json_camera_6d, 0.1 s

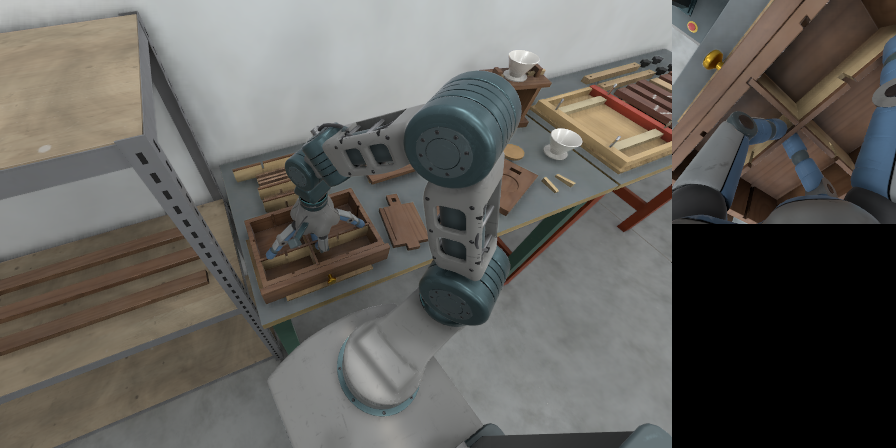R -47 44 761, 0 58 82, -39 -75 53, 0, tips 0 -9 156, 121 0 140, 0 10 156, -120 0 141. Base. Head -30 54. Camera 1548, 0 -59 -81
{"arm": {"position": [-0.047, 0.044, 0.761], "rotation": [-0.923, 0.315, -0.222, -0.385, -0.753, 0.533], "gripper": 0.000, "thumb": [0.000, -0.009, 0.156], "index": [0.121, 0.000, 0.140], "middle": [0.000, 0.010, 0.156], "ring": [-0.120, 0.000, 0.141]}, "base": [0.000, 0.000, 0.000], "head": [-0.526, 0.944]}

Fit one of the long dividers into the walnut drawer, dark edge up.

{"arm": {"position": [-0.047, 0.043, 0.760], "rotation": [-0.923, 0.318, -0.217, -0.385, -0.752, 0.535], "gripper": 0.002, "thumb": [0.000, -0.011, 0.156], "index": [0.120, 0.000, 0.140], "middle": [0.000, 0.012, 0.157], "ring": [-0.119, 0.000, 0.142]}, "base": [0.000, 0.000, 0.000], "head": [-0.526, 0.943]}
